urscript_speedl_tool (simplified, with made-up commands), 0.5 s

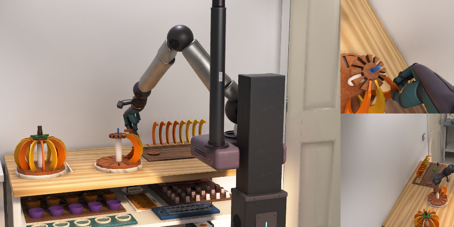R -161 489 2427, 16 97 16, -59 -3 81, 3, tips 14 37 124, 24 55 126, 6 55 125, -10 41 62, -22 40 55. Base. Camera 637, 0 17 99, 100 0 0

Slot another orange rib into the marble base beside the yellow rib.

speedl(in_tool([-0.001, 0.000, 0.003, 0.00, 0.00, 0.00]), a=5)
rq_move(255)
set_thumb([0.000, 0.000, 0.000])
set_index([0.000, 0.000, 0.000])
set_middle([0.000, 0.000, 0.000])
set_ring([0.000, 0.000, 0.000])
set_little([0.000, 0.000, 0.000])
set_base([0.000, 0.000, 0.000])
